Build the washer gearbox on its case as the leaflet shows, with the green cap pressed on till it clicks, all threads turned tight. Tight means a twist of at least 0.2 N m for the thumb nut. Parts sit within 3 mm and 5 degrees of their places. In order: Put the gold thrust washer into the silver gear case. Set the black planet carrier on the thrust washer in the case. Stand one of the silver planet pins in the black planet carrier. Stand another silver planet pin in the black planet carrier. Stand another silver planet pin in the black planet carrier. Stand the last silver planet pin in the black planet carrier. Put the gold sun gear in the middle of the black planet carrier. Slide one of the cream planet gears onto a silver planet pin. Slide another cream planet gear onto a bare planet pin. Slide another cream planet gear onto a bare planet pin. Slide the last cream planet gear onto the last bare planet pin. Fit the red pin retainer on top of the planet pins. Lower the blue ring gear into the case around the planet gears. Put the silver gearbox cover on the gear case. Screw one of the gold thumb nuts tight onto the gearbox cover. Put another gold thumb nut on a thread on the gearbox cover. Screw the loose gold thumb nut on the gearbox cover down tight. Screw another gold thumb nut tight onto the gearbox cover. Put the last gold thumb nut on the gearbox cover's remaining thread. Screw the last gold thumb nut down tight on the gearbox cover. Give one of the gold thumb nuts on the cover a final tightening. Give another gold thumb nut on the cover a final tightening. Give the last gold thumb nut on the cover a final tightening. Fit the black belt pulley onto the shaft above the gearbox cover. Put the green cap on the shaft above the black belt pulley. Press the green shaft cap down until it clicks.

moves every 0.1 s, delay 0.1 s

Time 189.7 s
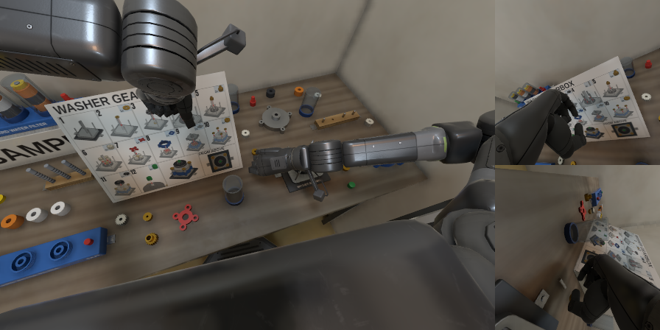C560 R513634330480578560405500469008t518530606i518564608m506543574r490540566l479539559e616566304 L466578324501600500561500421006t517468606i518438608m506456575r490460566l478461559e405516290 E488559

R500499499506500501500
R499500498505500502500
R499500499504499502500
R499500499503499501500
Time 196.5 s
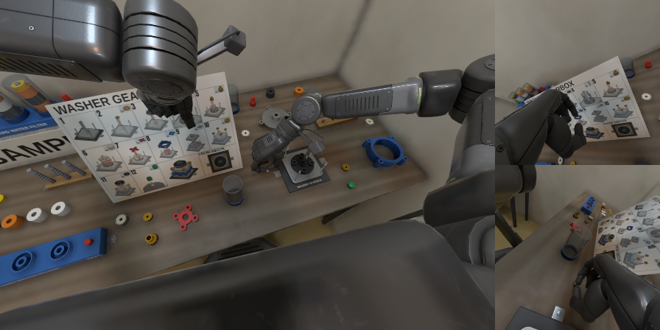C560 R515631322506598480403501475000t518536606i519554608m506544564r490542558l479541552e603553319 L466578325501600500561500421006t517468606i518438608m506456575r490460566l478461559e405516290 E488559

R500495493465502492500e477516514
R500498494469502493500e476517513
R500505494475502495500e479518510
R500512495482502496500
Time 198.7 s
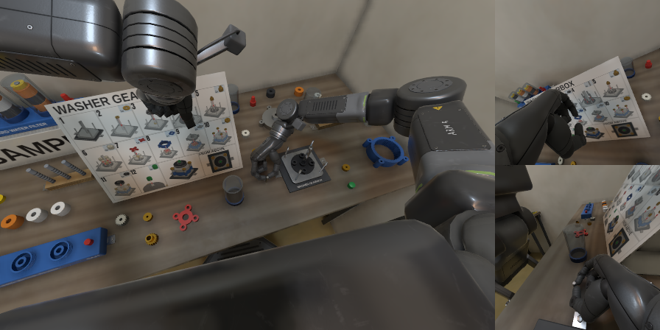C560 R516639317515571431402500478000t518536606i519554608m506544564r490542558l479541552e589568325 L466578324501600500561500421006t517468606i518438608m506456575r490460566l478461559e405516289 E488559

hold
hold
hold
hold
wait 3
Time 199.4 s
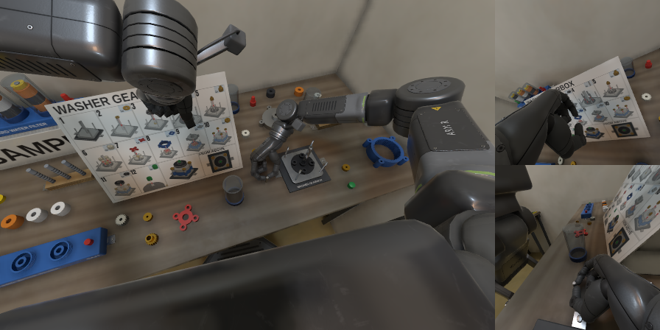C560 R516640318515571431402500478000t518536606i519554608m506544564r490542558l479541552e588568325 L466578324501600500561500421006t517468606i518438608m506456575r490460566l478461559e405516289 E488559

R500499499
Rt500502499i500498499
Rt501500500i500499500
Rt500499500i500501500
Rt500498500i500502500
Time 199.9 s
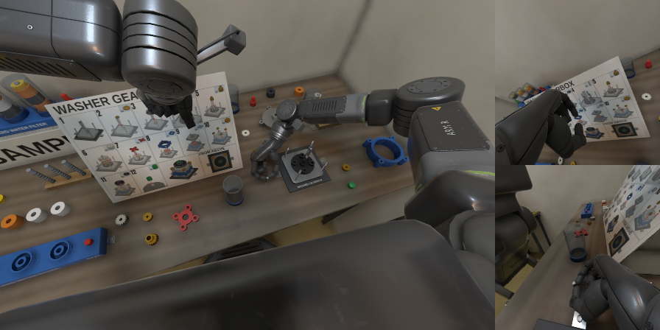C560 R516640318515571431402500478000t518536606i519553608m506544564r490542558l479541552e588568325 L466578324501600500561500421006t517468606i518438608m506456575r490460566l478461559e405516289 E488559

Rt500497500i500505500m500500501r500500501l500500501
Rt500492500i499510500m500499505r500500502l500498503
Rt499492501i498510500m500500506r500497504
Rt499496500m500500506r500497504l501498503
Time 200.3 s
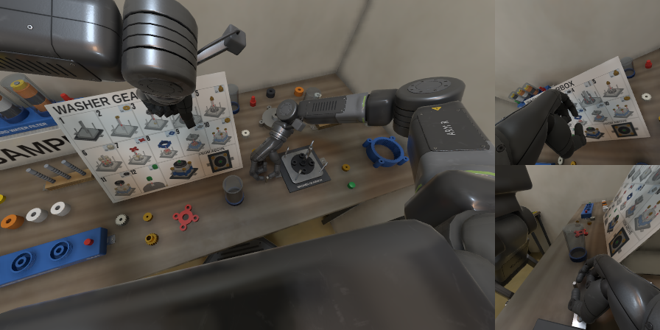C560 R516640317515571431402500478008t518530606i519562608m506544568r490542559l478540554e588568325 L466578324501600500561500421006t517468606i518438608m506456575r490460566l478461559e405516289 E488559

Rm500500505r500498503l501499503
Rr500500502
Rr500500502l500500502
Ri500500499
Rr500501501
Rr500501501l500501501
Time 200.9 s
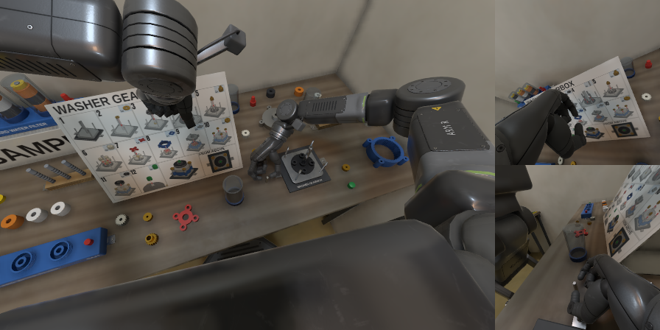C560 R516640317515571431402500478012t517528606i517566608m506544574r490539565l479538558e588568325 L466578324501600500561500421006t517468606i518438608m506456575r490460566l478461559e405516289 E488559

R500496499r500501501
R500490498
R500483499r500500501
R499477499
R499475499
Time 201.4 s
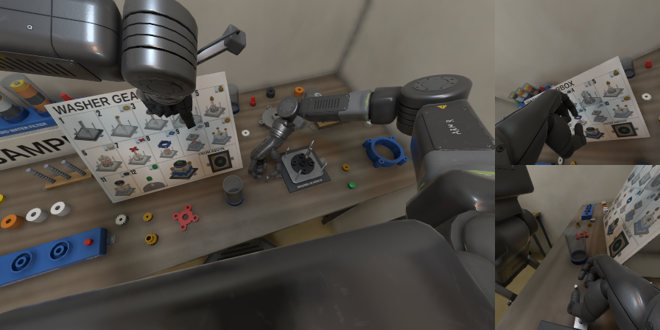C560 R516636317515571431402500478012t517528606i517566607m506544574r490540566l478539559e590567324 L466578324501600500561500421006t517468606i518438608m506456575r490460566l478461559e405516289 E488559

R499478499
R500485499
R500492499
hold
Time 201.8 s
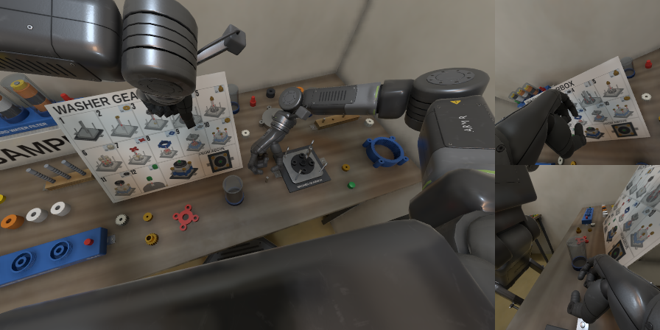C560 R516629317515571431402500478012t517528606i517566607m506544574r490540566l478539559e592563324 L466578324501600500561500421006t517468606i518438608m506456575r490460566l478461559e405516289 E488559

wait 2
Rt500499501i499501502
Rt501493509i498509511
Rt501479517i497523517
Rt501470515i499531512
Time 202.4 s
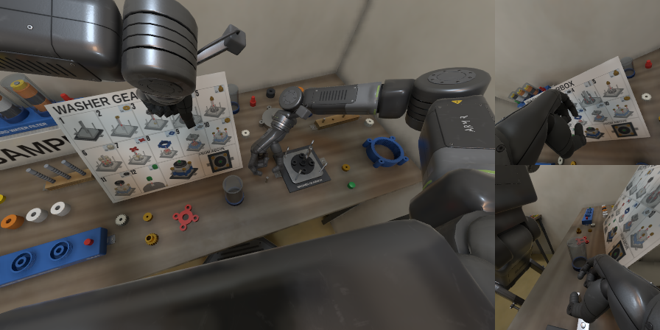C560 R516628317515571431402500478016t518526610i516570612m506544574r490540566l478539559e592563324 L466578324501600500561500421006t517468606i518438608m506456575r490460566l478461559e405516289 E488559

Rt498471506i500524504
Rt498482500i501514499
Rt497491499
Rt498496499i500503499
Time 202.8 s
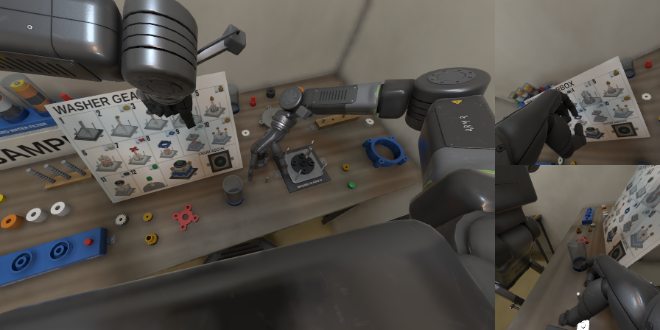C560 R516628317515571431402500478068t516491624i515604624m506544574r490540566l478539559e592563324 L466578324501600500561500421006t517468606i518438608m506456575r490460566l478461559e405516289 E488559

hold
hold
R499498499501499500500t500510501i500488502
R499496499502498500500t500515502i500482502
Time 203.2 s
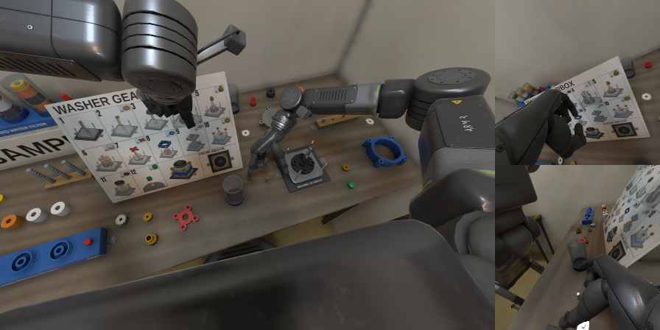C560 R516628317515571431402500478071t515489623i515605624m506544574r490540566l478539559e592563324 L466578324501600500561500421006t517468606i518438608m506456575r490460566l478461559e405516289 E488559

R499495499504497500500t500516501i500484501
R500495499505497501500t500513500i500488500
R500496499506496501500t500512500i500488500e500492501
R500496498506495502500t500513500i500488500e500492501
